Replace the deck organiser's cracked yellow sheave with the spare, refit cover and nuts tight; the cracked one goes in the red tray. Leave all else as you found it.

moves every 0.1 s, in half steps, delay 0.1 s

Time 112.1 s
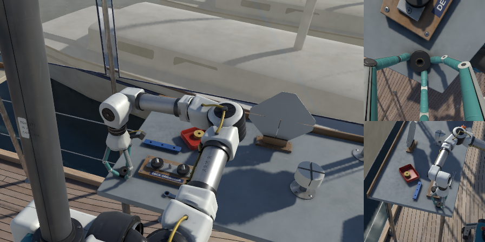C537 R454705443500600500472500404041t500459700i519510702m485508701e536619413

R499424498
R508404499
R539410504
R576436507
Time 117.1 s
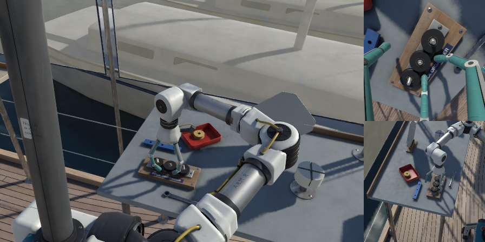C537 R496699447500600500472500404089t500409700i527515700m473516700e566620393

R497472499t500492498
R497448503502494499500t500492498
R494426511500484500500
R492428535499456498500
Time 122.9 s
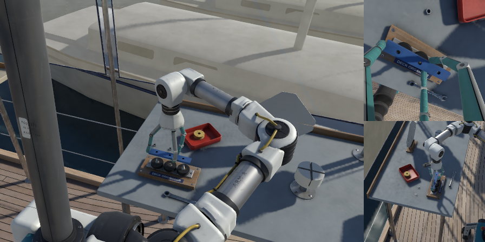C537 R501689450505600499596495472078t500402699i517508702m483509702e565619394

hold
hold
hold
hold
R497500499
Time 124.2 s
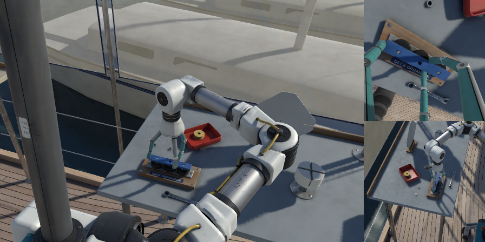C537 R501695449505600498596495472078t500402699i517508702m483509702e566622394

R497510499
R497508499
hold
hold
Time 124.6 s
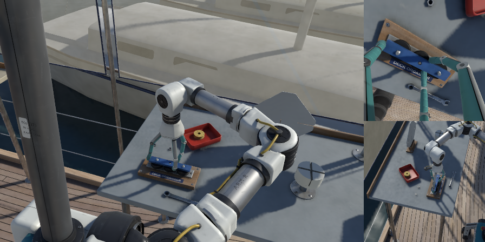C537 R501697449505600499596495472078t500402699i517508702m483509702e566622394

hold
Rt500497499i510506500m490506500
Rt500496499
Rt500495498
Ri506504499m494504499
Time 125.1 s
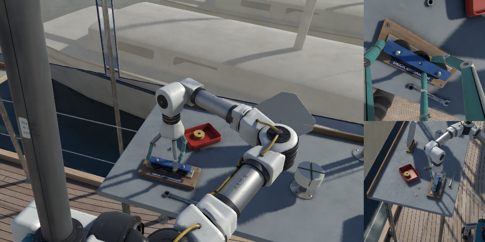C537 R501697449505600498596495472094t500398698i526514702m474514702e566623394

Rt500499499i502501499m499501499
Ri500501498m500501498
Rt500499500
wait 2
R497484499
R497470499
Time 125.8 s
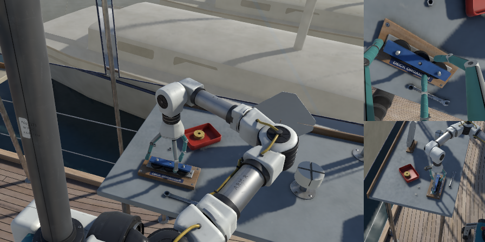C537 R501697449505600498596495472098t500396697i527515700m473516700e566622394

R497454499
R497452497
R497462499
hold
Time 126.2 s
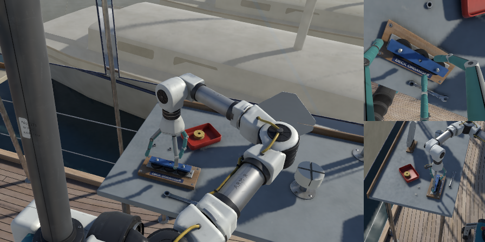C537 R501690449505600499596495472098t500396697i527515700m473516700e565619394

hold
hold
Rt500500499
Rt500501500i508505502m492505502
Rt500503501i525515504m476514504
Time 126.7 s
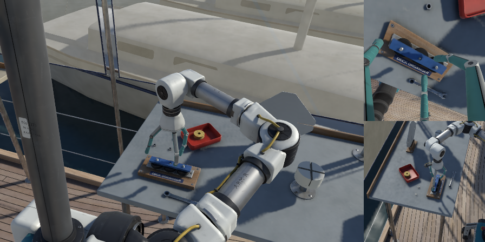C537 R501689449505600498596495472098t500396697i527515700m473516700e565619394

Rt500506502i538522502m462522502
Rt500506502i541523499m459523499
Ri528516497m472516497
Ri520511496m480511496
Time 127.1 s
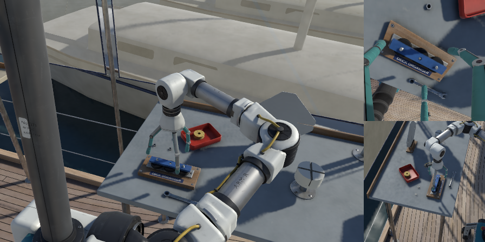C537 R501689449505600498596495472160t500402699i570540703m430540702e565619394

hold
hold
R489498514500484500500t500503500i498499500m502499500
R479498531498468501500t500509500i492496500m509496500
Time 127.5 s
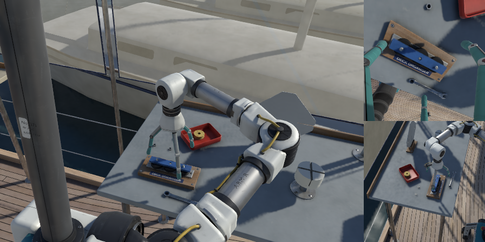C537 R501689449505600498596495472175t500403699i583548699m417548699e565619394

R468498550499452503500t500512500i489494500m511494500e466502531
R464498560499446503500t500512500i490495500m510495500
R461498564499442503500t500512500i490494500m510494500
R461498564499440503500t500512500i490494500m510494500
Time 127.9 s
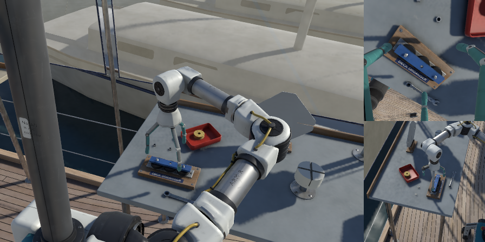C537 R496689458504600499600496498151t500418700i571541700m429541700e558619400

R461498564499440503500t500512500i490494500m510494500
R461498564500440504500t500512500i490494500m510494500
R461496564502440504500t500512500i490494500m510494500
R461498564502438504500t500512500i490494500m510494500
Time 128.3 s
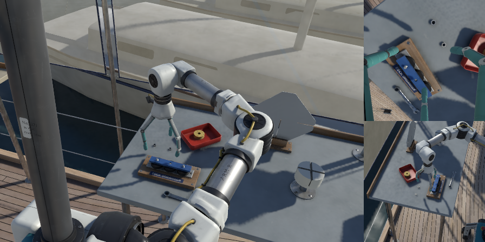C537 R490689468502600498595498532121t500434700i558533700m442533700e549621407

R461498564502438504500t500512500i490494500m510494500
R463500563502440504500t500512500i490494500m510494500
R464504560501442502500t500512500i490494500m510494500
R468508554503448501500t500512496i490494500m510494499
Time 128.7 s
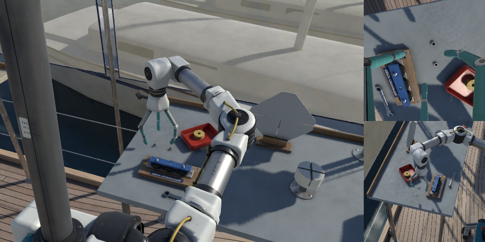C537 R484689480501600499578500563091t500449700i546526700m455526700e539623412

R474512540503460501500t500512485i490494490m510494489
R483516525503474501500t500512476i489494481m510494480
R491520513t500512473i490494470m510494470
R494522505500494500500t500511483i491495478m509495479
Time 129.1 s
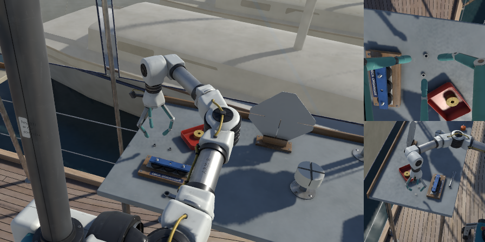C537 R480691486500600500562500579056t500466680i530517686m470517684e533625415

R496524500t500510492i492495487m509495488
R497524499500498500500t500509499i491495497m509495498
R497524499i495497499m505497499
R497524499t500505500i495498500m504497500
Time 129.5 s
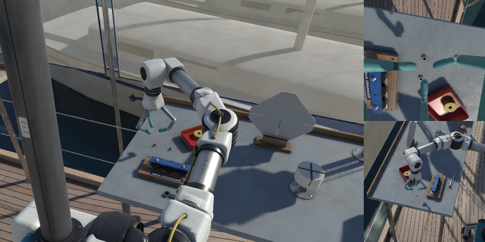C537 R480696487500600499560500580030t500479668i519511668m481511668e533627415

R497524497t500501499i499500499m501500499
R497526497t500505497i494497497m506497497
R498534496t500502500i498499500m502499500
R499542498t500503499i496498499m504498499
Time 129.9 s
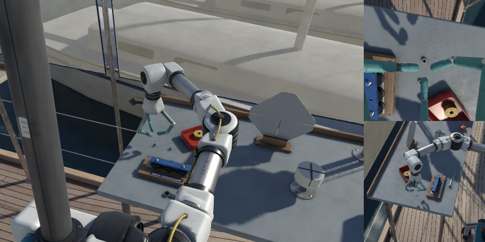C537 R479700487500600500560500580021t500484666i515509666m485509666e533630416

R499546498t500508496i491494496m509495496
R497544499t500499501i500500501m500500501
R497530499
hold
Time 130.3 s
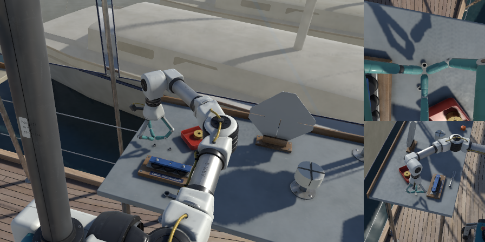C537 R480707487500600500560500580008t500489664i509505664m491505664e533633416

R497502499
hold
hold
R499510498500496500500
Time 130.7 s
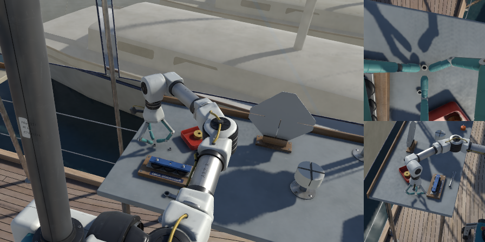C537 R480709487500600500560500580020t500484668i514508667m486508667e533634416

R499520498500492500500
R502526499
R500522500500494500500
R499518498
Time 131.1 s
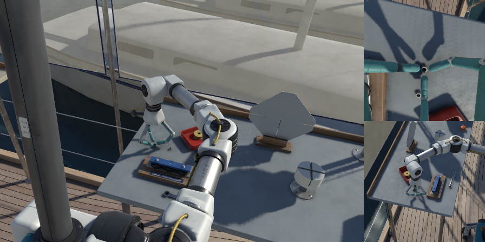C537 R480713487500600499557501582020t500484668i514508667m486508667e533636416

R499514498
hold
R499504498
hold
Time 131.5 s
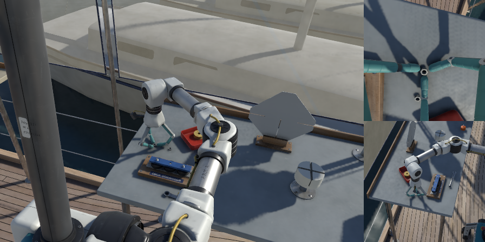C537 R480715487500600500557501582020t500484667i514508667m486508667e534637416

hold
Rt500504500i496497500m504497500
hold
Rt500504500i496497500m504498500
Rt500504501i496498500m504498500
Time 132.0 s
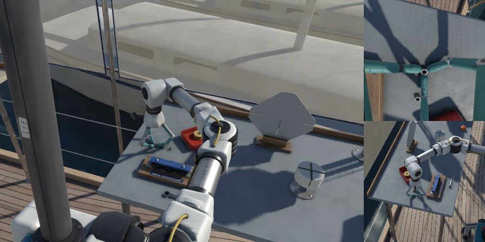C537 R480715487500600500557501582012t500488667i511506667m489506667e534637416

Rt500500501i499500499m501500499
Rt500502499i496498498m504498498
Rt500503497i494496496m506496496
hold
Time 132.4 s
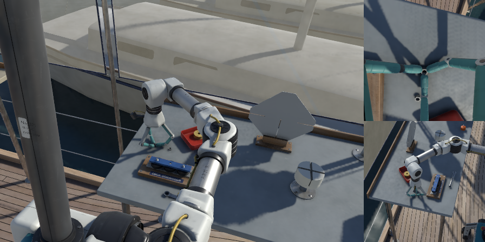C537 R480715487500600500557501582009t500489666i510505667m491505667e534637416

Rt500504498i494497497
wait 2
R497490499
R497478499
R497456499502498499500
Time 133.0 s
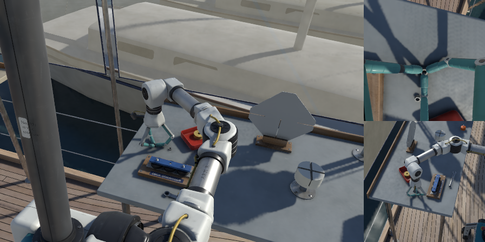C537 R480715487500600499557501582009t500489666i510505667m491505667e534637416

R498434496502494499500
R500408487500482500500
R501396469500470500500
R507416433500454500500
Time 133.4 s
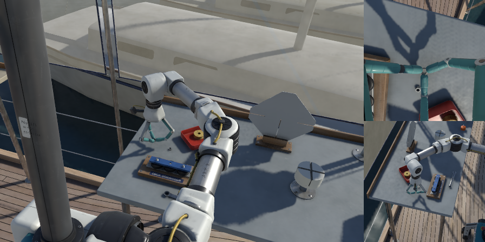C537 R480704486500600500552500585009t500489666i510505667m491505667e535630415

R514452397500444500500e580470459
R520482370500436500500
R522494365498436501500
R518498375497444499500
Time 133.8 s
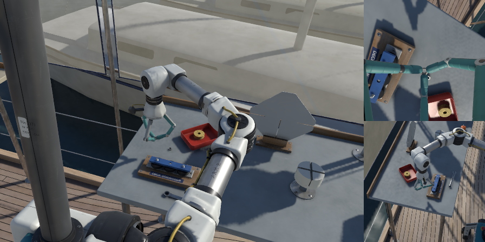C537 R483695470500600501522499597009t500489666i510505667m491505667e550626407

R514504399497454499500
R507516433497470499500
R501524464
R498522486
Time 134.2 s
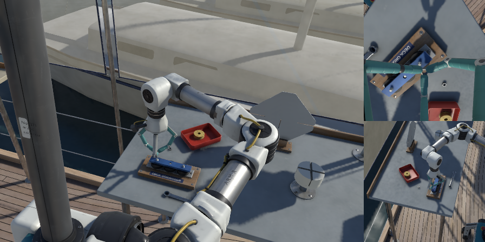C537 R485697454500600501497499600009t500489666i510505667m491505667e558627402

hold
hold
hold
R498502501
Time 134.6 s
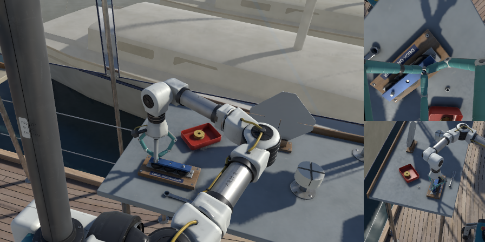C537 R485699453500600500496500600009t500489666i510505667m491505667e558628402

R499506503
hold
R498506501
R497504499
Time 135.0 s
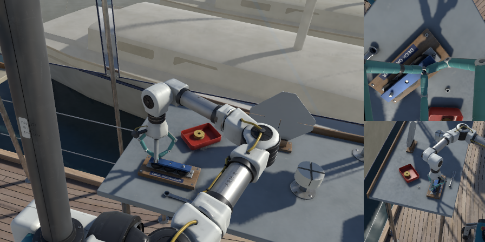C537 R486700454500600500497500600009t500489666i510505667m491505667e558629402

R497504499
R499504498
hold
R498504496
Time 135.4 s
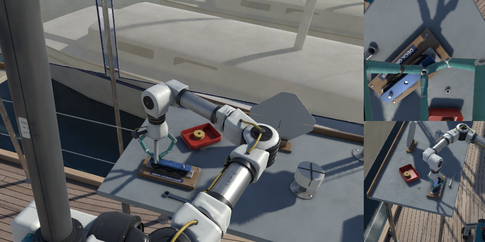C537 R486701454500600500496500600009t500489666i509505667m491505667e558629402

R497502499
hold
hold
R497500499500508500500
R497498499500520500500
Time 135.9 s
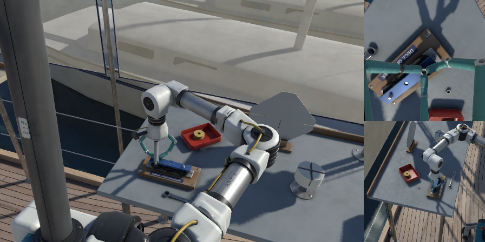C537 R486702454500600500497500600009t500489666i509505667m491505667e558630402

R497498499500542500500
R497498499500564500500
R497498499500594500500
R497498499500620500500e501488497
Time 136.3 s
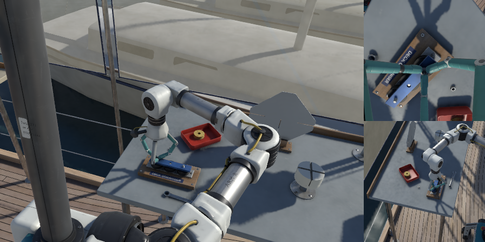C537 R486702454500600500522500598009t500489666i509505667m491505667e558629402

R497498499500638500500
R497498499499644498500
R497500499499646498500
R496500500500648500500
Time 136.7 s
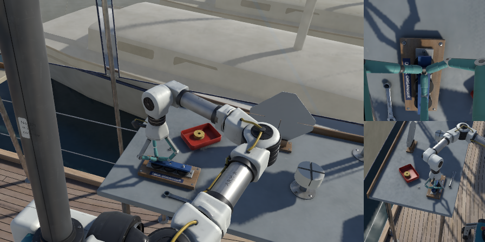C537 R486702454500600500584500555009t500489666i509505667m491505667e558627402

R496498500500648500500
R497498499500648500500e503488497
R497498499500646500500
R497498499500646500500
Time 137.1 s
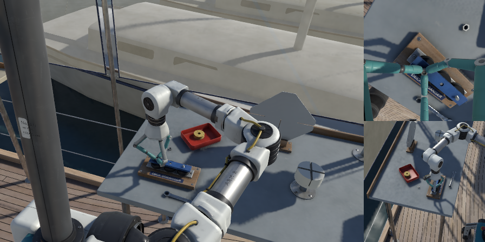C537 R486702454500600500596500474009t500489666i509505667m490505667e558625402

R497498499500646500500
R497500499500648500500
R497500499497648499500e497486499
R497500499497648499500
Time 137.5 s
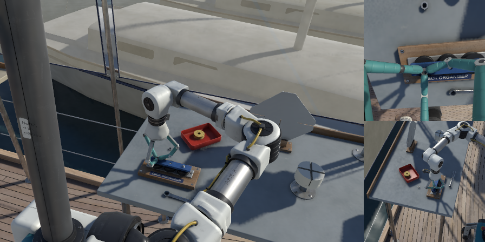C537 R486702454500600500544501410009t500489666i509506667m491506667e557624402

R497498499499648498500
R497498499500646500500
R497498499500646500500
R497498499500646500500
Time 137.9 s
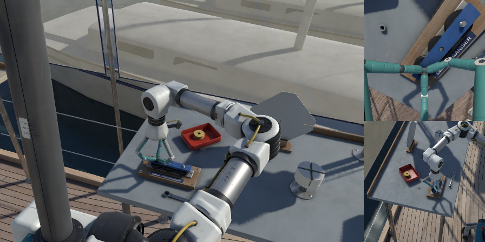C537 R485702454500600500462500407009t500489666i509505667m491505667e557621401

R497498499499648498500e494484501
R497498499499648498500
R497498499500648500500
R497498499500640500500
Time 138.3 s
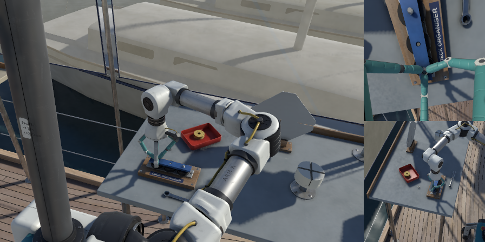C537 R485702454500600500406500467009t500489666i509505667m491505667e556618401

R497498499500600500500
R497500499500554500500
hold
hold
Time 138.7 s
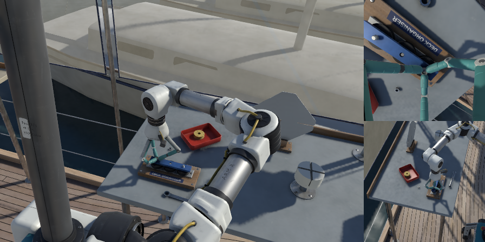C537 R485702454500600500402500520009t500489666i509505667m491505667e556617401

R497498499
Ri494496496m505495497
R497498499500498500500t500502499i497498498m502498498
R497498499500494500500t500501500i499500500m501500500
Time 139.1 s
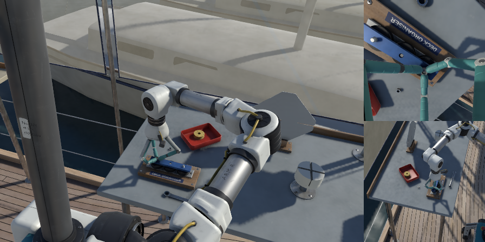C537 R485702454500600500402500521009t500489666i510505667m491505667e556617401

R497498499500482500500t500499500i501501500m499501500e500500500
R497498499500466500500t500498500i501501500m499501500
R497498499500436500500t500498500i502501500m498501500
R497498499500402500500t500497500i502501500m497501500
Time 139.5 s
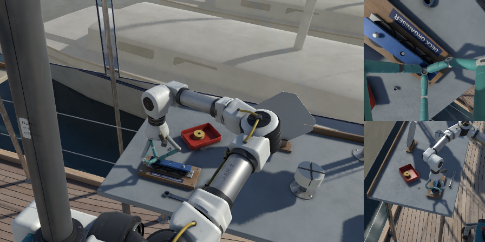C537 R485702454500600500400500503013t500486667i511506667m490506667e556617401

R499498498500376500500t500496500i503502500m497502500
R499498498500362500500t500497500i503502500m497502500
R497498499502356499500t500499500e504514500
R497498499502354499500
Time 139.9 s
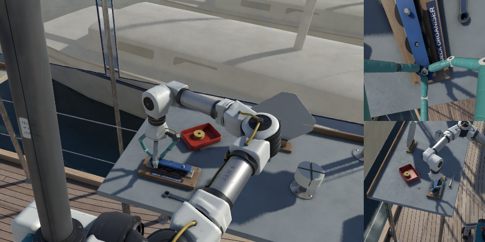C537 R486702454500600500424499435021t500483667i514508667m486508667e557620401

R497498499502354499500t500500501m499500500
R497498497500354500500
R497498499500354500500
R497498499500354500500
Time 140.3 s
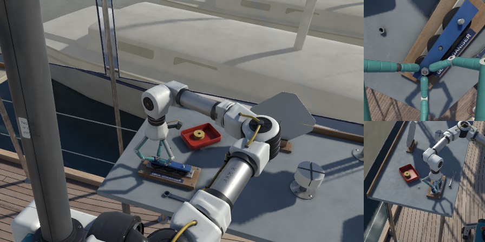C537 R485702454500600500498500400021t500483668i515509668m485508667e557623402

R497496499502354499500
R499498498502354499500e503512501
R498498496500354500500
R499498498500354500500
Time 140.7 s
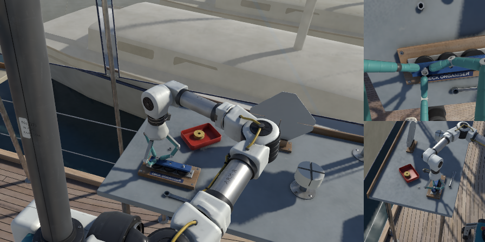C537 R485702454500600500573500432021t500483668i515509668m485508667e557625402

R497498499500356500500
R497498499500356500500e504510498
R497498499500354500500
R497498499500354500500
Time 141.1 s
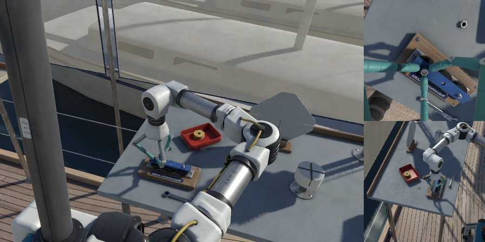C537 R485702454500600500600500508021t500483668i515509668m485508667e557626402

R497498499500354500500
R497498499500354500500
R497498499500354500500
R499498498500354500500e504508498
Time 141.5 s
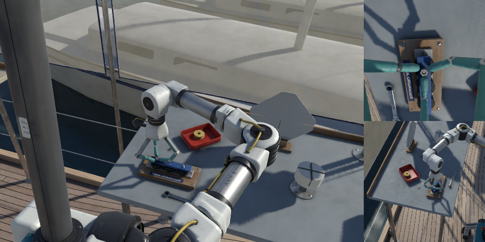C537 R485702454500600500560500580021t500483668i515509668m485508667e558629402

R499498498500354500500
R497498499500354500500
R497498497500380500500
R497498499500424500500
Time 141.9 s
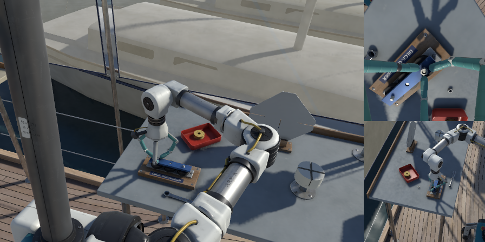C537 R485702454500600500483500599021t500483668i515509668m485508667e558630402

hold
hold
hold
hold
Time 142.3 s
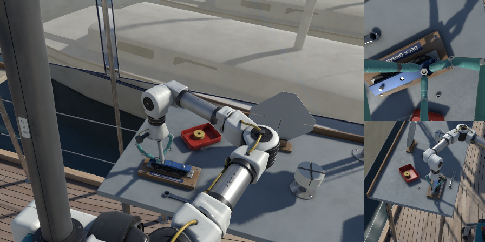C537 R486702454500600500469500595021t500483668i515509668m485508667e558630402

R497498497500504500500t500503500i498499500m502499500
R497498497500506500500t500505500i496497500m504498500
R497498497500510500500t500505500m504498500
R497498499500514500500t500505500i496498500m504498500
R497498499500526500500t500502500i495498500m504498500
